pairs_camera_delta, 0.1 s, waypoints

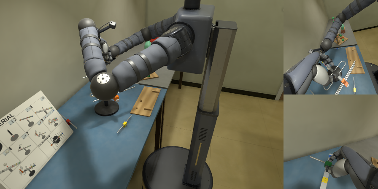R -301 -132 1301, -38 87 32, -47 -48 74, 3, tips 19 34 124, 18 59 126, 7 45 63, -10 43 56, -22 42 51. L -165 -175 1011, 28 81 51, 11 50 -86, 27, tips 15 -25 124, 24 -68 125, 6 -68 126, -10 -40 66, -22 -39 60. Camera 792, 0 -84 -55

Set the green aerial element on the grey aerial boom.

R: position x=+0 y=-3 z=-1 rotation rx=-0.6 ry=-5.2 rz=+0.8 grip=-3 thumb thumb_x=+0 thumb_y=+20 thumb_z=-7 index index_x=+1 index_y=-20 index_z=-8 middle middle_x=+0 middle_y=-1 middle_z=+1 ring ring_x=+0 ring_y=+0 ring_z=+0 little little_x=+0 little_y=+0 little_z=+0 | L: position x=+0 y=+0 z=+1 rotation rx=+0.1 ry=-0.4 rz=-0.4 grip=+1 thumb thumb_x=+0 thumb_y=+0 thumb_z=+0 index index_x=+0 index_y=+0 index_z=+0 middle middle_x=+1 middle_y=+0 middle_z=+0 ring ring_x=+0 ring_y=+0 ring_z=-1 little little_x=+0 little_y=+0 little_z=+0
